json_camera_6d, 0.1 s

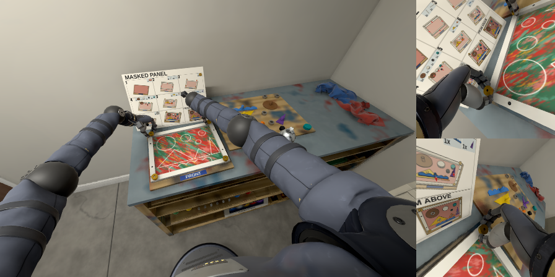R 5 -100 855, 0 65 76, 74 -51 44, 22, tips 14 27 124, 24 64 125, 6 64 125, -10 43 56, -22 42 51. L -302 -29 793, 0 65 76, -47 67 -58, 22, tips 15 -28 124, 24 -65 125, 6 -64 125, -10 -43 56, -22 -42 51. Base. Head -17 49. Camera 1499, 0 -66 -75
{"right": {"position": [0.005, -0.100, 0.855], "rotation": [-0.669, -0.562, 0.487, 0.743, -0.506, 0.437], "gripper": 0.022, "thumb": [0.014, 0.027, 0.124], "index": [0.024, 0.064, 0.125], "middle": [0.006, 0.064, 0.125], "ring": [-0.010, 0.043, 0.056], "little": [-0.022, 0.042, 0.051]}, "left": {"position": [-0.302, -0.029, 0.793], "rotation": [0.884, 0.354, -0.306, -0.468, 0.669, -0.577], "gripper": 0.022, "thumb": [0.015, -0.028, 0.124], "index": [0.024, -0.065, 0.125], "middle": [0.006, -0.064, 0.125], "ring": [-0.010, -0.043, 0.056], "little": [-0.022, -0.042, 0.051]}, "base": [0.000, 0.000, 0.000], "head": [-0.296, 0.855]}

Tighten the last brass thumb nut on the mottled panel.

{"right": {"position": [0.005, -0.099, 0.856], "rotation": [-0.722, -0.519, 0.458, 0.692, -0.542, 0.477], "gripper": 0.030, "thumb": [0.015, 0.023, 0.124], "index": [0.024, 0.070, 0.125], "middle": [0.006, 0.069, 0.125], "ring": [-0.010, 0.043, 0.057], "little": [-0.021, 0.041, 0.051]}, "left": {"position": [-0.302, -0.029, 0.793], "rotation": [0.916, 0.303, -0.263, -0.401, 0.693, -0.599], "gripper": 0.029, "thumb": [0.015, -0.024, 0.124], "index": [0.024, -0.070, 0.125], "middle": [0.006, -0.069, 0.125], "ring": [-0.011, -0.043, 0.056], "little": [-0.021, -0.041, 0.051]}, "base": [0.000, 0.000, 0.000], "head": [-0.298, 0.855]}
